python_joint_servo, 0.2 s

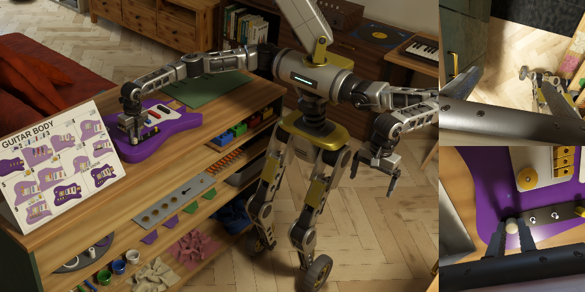R joints 82 42 -82 40 -96 87 88, 568 -439 67, 0 -1 -100, -100 0 0, 21. L joints -15 111 23 99 111 -92 17, 378 433 236, 0 0 -100, 0 -100 0, 110. Torso joints 425. Base. Camera 1570 802 1189, -63 -51 -59, -65 76 4
right.servo_j([1.437, 0.735, -1.439, 0.697, -1.670, 1.519, 1.530])
right.gripper.move(0.021)
left.servo_j([-0.269, 1.945, 0.393, 1.733, 1.943, -1.610, 0.294])
left.gripper.move(0.110)
torso.move(0.425)
base.move(0.000, 0.000, 0.000)

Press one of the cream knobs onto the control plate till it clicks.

right.servo_j([1.419, 0.719, -1.442, 0.661, -1.668, 1.502, 1.512])
right.gripper.move(0.000)
left.servo_j([-0.282, 1.959, 0.400, 1.727, 1.951, -1.605, 0.294])
torso.move(0.424)
